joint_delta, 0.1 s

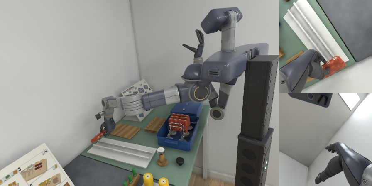R joints -35 18 25 133 -8 26 12, 334 -154 631, 66 14 74, -70 -27 67, 96, tips 15 -12 123, 21 106 124, 4 106 125, -13 107 122, -28 104 102. L joints 53 86 -102 55 87 -64 -152, 622 476 125, 73 30 -61, 56 25 79, 6, tips 15 -37 124, 15 -71 125, 6 -44 63, -10 -41 57, -22 -41 51. Torso joints 686. Base. Camera -304 869 694, 73 -60 -33, -66 -74 -13

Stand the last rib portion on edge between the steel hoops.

R500500500500500500501500t500500500i500500500r500500500 L493517511516521445570494t502480492i503522494m500500500r499500500l500499499 B500500500
